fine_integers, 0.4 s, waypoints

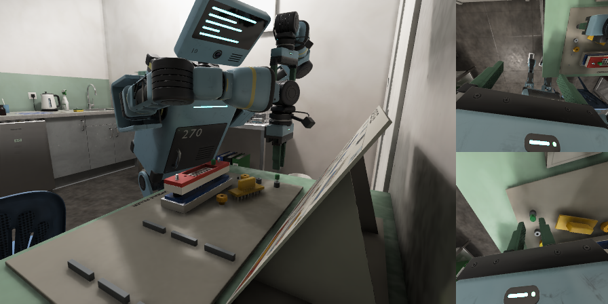R 500 -18 81, 0 0 -100, 26 -97 0, 29. L 370 177 322, 0 0 -100, 0 -100 0, 110. Base. Camera 898 -627 282, -69 69 -23, 70 71 2
50049,-1821,8112,-31123,-4137,-25,2853,37033,17705,32220,31407,10,7,11000,0,0,0

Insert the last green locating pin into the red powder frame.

50162,-2056,4799,-31139,-4133,-37,2909,37058,17711,32205,31406,11,6,11000,5,-1,0
